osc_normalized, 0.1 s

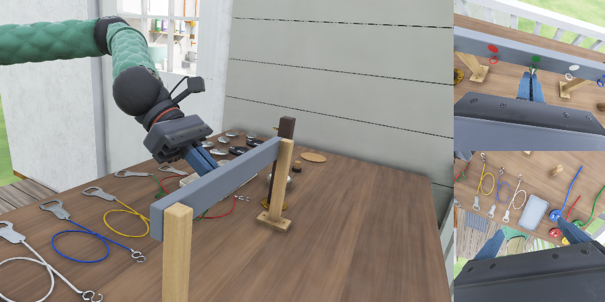R 592 -389 352, 0 0 -100, 0 -100 0, 110. L 885 -274 145, 66 -51 -55, -61 -79 0, 3. Camera 827 -702 348, 15 93 -33, 99 -13 9

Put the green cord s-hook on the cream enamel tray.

[0.000, 0.000, 0.000, 0.000, 0.000, 0.000, -1.00, -0.015, 0.011, 0.012, 0.000, 0.000, 0.000, 1.00]
